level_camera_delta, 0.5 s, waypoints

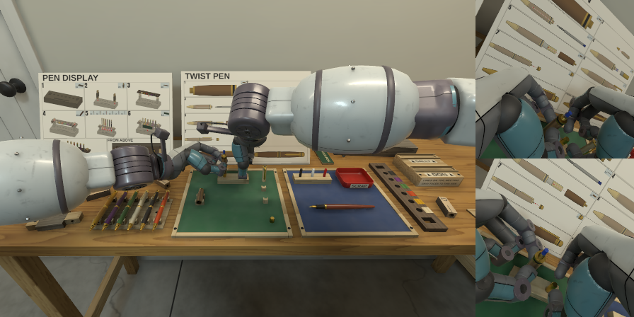R 17 384 538, 0 100 0, 10 0 99, 8, tips 24 38 134, 26 79 135, 9 54 93. L -31 364 540, 91 40 7, 12 -10 -99, 0, tips 23 -43 132, 28 -71 136, 9 -56 79. Base. Head 0 32. Camera 420, 0 53 84, 100 0 0

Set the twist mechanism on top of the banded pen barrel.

R499512500500500500501t500500500i500500500m500500500 L499500500500500500500t505482492i504520486m500500501 B500500500 E500500
